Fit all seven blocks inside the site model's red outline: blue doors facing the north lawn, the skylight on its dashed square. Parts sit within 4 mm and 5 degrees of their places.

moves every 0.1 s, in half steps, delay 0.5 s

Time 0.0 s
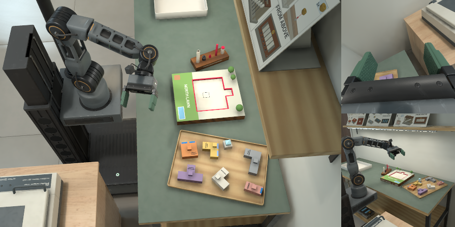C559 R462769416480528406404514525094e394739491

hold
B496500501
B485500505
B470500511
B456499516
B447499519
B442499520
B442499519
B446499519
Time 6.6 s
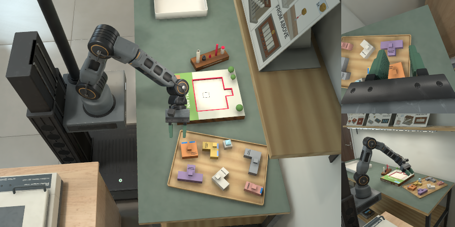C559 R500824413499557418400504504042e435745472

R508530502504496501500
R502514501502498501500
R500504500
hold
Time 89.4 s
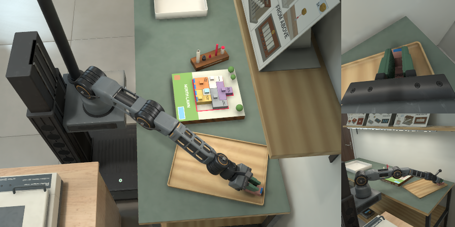C559 R579858371583544465461500408017e470814436

R475470531500538500500
R468484535501540502500
R465496538501540504500
R464498540501538504500
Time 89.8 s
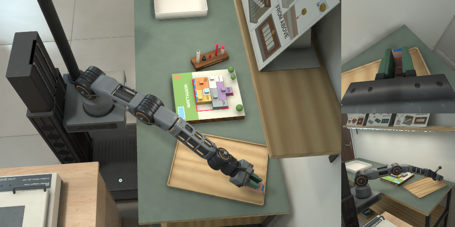C559 R578847372580542457453500412017e470802438

R466502541501538502500
R467506539501540502500
R469512537501538502500
R472516534501534502500
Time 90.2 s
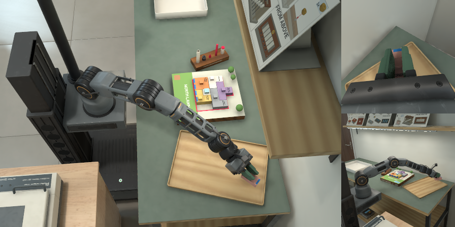C559 R573842378567542439433501426017e470791444

R474522526499532502500
R480528521499530502500
R488528515499526502500
R492528508500522500500
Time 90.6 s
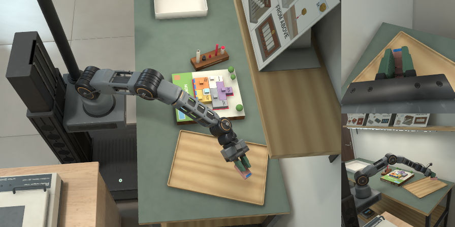C559 R566843387547544424415500448017e472785453

R495532503500514500500
R498534501500508500500
R500532500
R500528500
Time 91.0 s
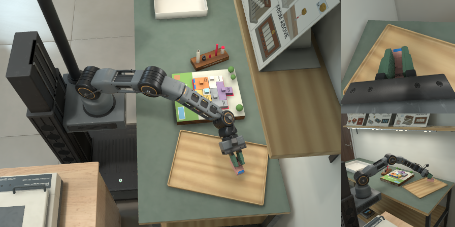C559 R561848392529544415405500468017e475787458

R500522500
R500514500
hold
R500506500500500500500
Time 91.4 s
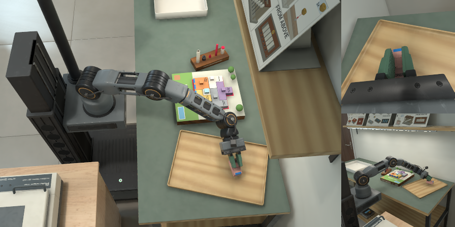C559 R560854393520544413403500477017e477794458

hold
hold
R500504500502500501510
R500502500502500501509
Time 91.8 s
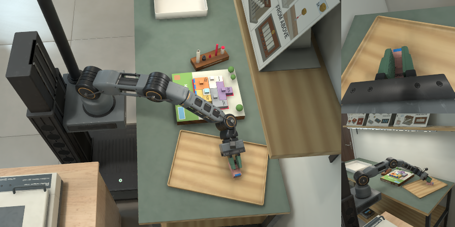C559 R560858393520544412403500477017e478797458

hold
hold
hold
hold
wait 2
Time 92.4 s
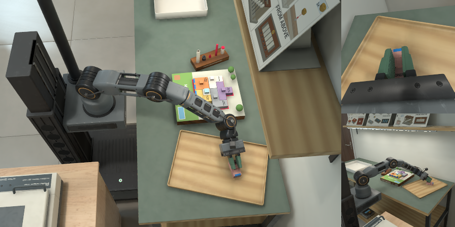C559 R560858393520544413403500478026e478797458

R500486500
R500476500500498500500
R500472500502492501500
R502480501503484503516
R504486501505474503500
R506492502507466504500
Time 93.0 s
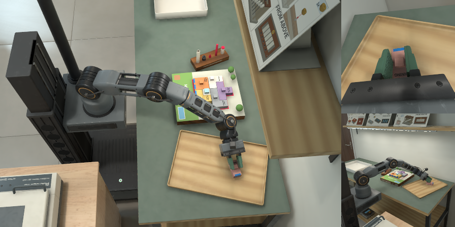C559 R560857393520544413403500477026e478797458

R506494502508464502500
R505496503508464502500
R505496503509464505500
R505494503509462505500
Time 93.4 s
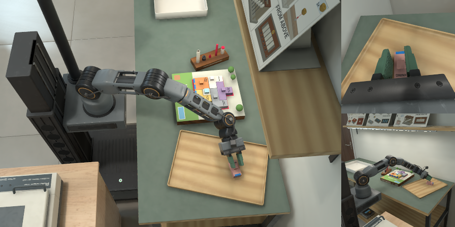C559 R561853393530546417406499466026e475789458

R505494503507462504500
R503496503507464506500
R503496503507464506500
R504494501505462505500
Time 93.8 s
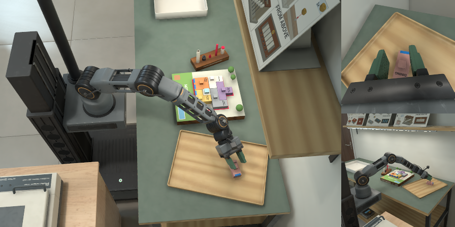C559 R562852394547551428416499445042e472783456

R504496501505462505500
R504496501505464505500
R502498499505464505500
R502502501502462507500
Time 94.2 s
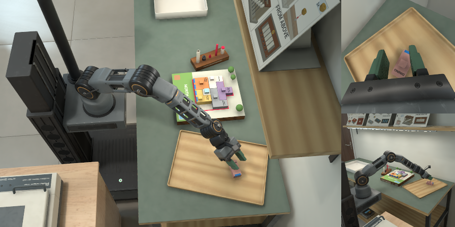C559 R563851394562557446435500424042e468778452

R502504501502462507500
R502504501502464507500
R501506502502464507500
R501506504502462507500
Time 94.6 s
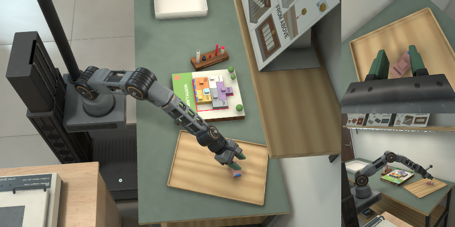C559 R563850395572561467458500409042e465776448

R501506504502462507500
R499506504500466506500
R499506504498470506500
R499504504498474506500
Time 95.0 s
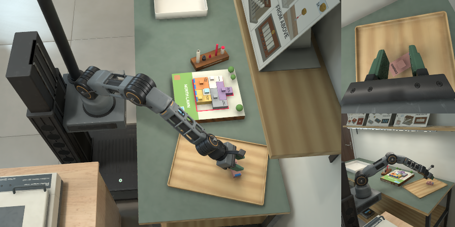C559 R564851395574566488484500401042e464779443

R499504502499482504500
R500502500499490502500
hold
R500500500
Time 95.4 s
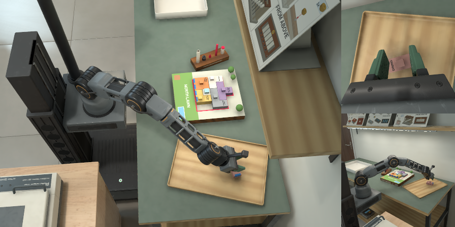C559 R563852396571570508511500401042e464785438

hold
hold
R498510501
R496520501
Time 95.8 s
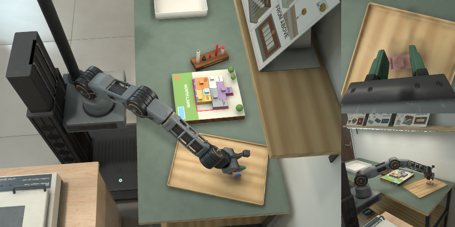C559 R563853396568572515522500403042e465790436

R496526499
R498524499
R498518499
R500512500
R500506500
hold
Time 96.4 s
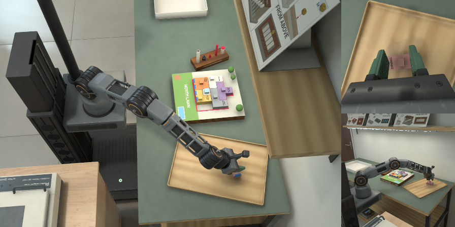C559 R563856396568572515522500403042e465791436

R499500502500500500460
R500500500500500500460
R500500500500500500460
hold
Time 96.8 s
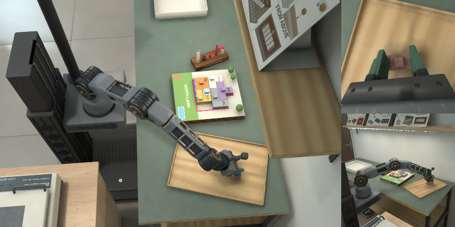C559 R562859396568572515522500403042e466793435

hold
R500500500500500500468
hold
hold
hold
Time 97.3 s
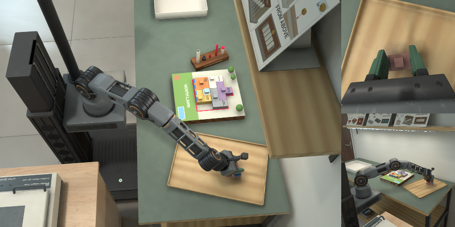C559 R562860396568572515522500403037e466793436

hold
hold
hold
R500486500
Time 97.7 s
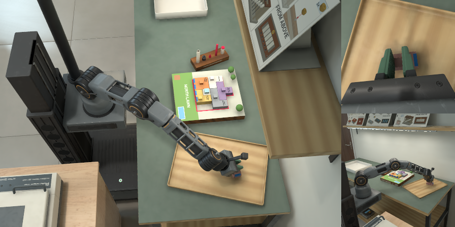C559 R562859396568572515522500403017e466793436

R500472500
R500452500501504498500
R499440502501512496500
R496434514500522492500
R493436527501530490500
R484444543503536490500
R479456554504538493500
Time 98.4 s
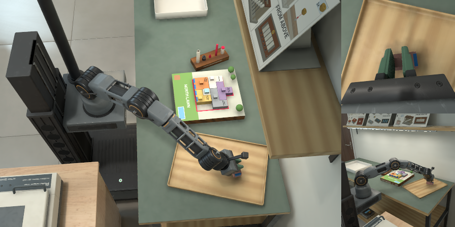C559 R562857396568572515522500403017e465791436

R476468560502536494500
R476478560501536496500
R476488560501538498500
R476492560500538500500
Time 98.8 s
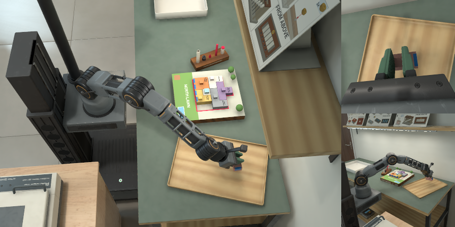C559 R561842400574567503504500400017e460773444

R474496559499538502500
R472498559501538502500
R472500559503538505500
R474502559502538507500
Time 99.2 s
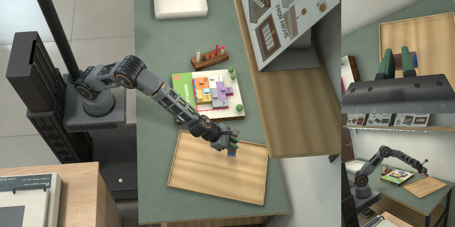C559 R556835413575564483476502403017e454760456

R473502561502536507500
R473502561502536507500
R473502561503538505500
R473502563505538505500
